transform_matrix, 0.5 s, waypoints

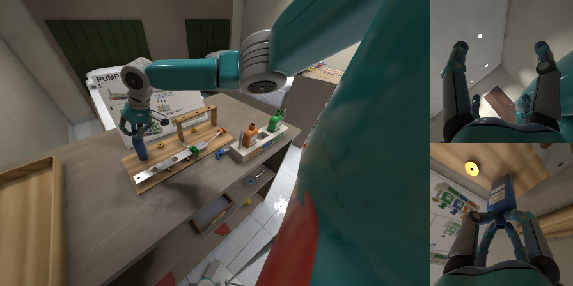R 592 -207 909, 39 20 -90, 23 92 31, 18, tips 0 -16 124, 15 0 123, 0 15 123, -17 0 124. L 229 105 1492, -71 -41 57, -59 79 -17, 126, tips 0 73 123, 73 0 123, 0 -73 123, -73 0 123. Base. Head -52 41. Camera 128 -66 1211, 46 -59 -66, -78 -62 0
right matrix: -0.889 0.234 0.393 0.592 0.331 0.923 0.198 -0.207 -0.316 0.306 -0.898 0.909; gripper: 0.018; thumb: 0.000 -0.016 0.124; index: 0.015 0.000 0.123; middle: 0.000 0.015 0.123; ring: -0.017 0.000 0.124
left matrix: 0.377 -0.590 -0.714 0.229 0.460 0.788 -0.409 0.105 0.804 -0.174 0.568 1.492; gripper: 0.126; thumb: 0.000 0.073 0.123; index: 0.073 0.000 0.123; middle: 0.000 -0.073 0.123; ring: -0.073 0.000 0.123
base: 0.000 0.000 0.000
head: -0.902 0.722

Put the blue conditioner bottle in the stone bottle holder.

right matrix: -0.889 0.234 0.393 0.592 0.331 0.923 0.198 -0.207 -0.316 0.306 -0.898 0.908; gripper: 0.001; thumb: 0.000 -0.011 0.120; index: 0.010 0.000 0.119; middle: 0.000 0.009 0.120; ring: -0.009 0.000 0.119
head: -0.900 0.721
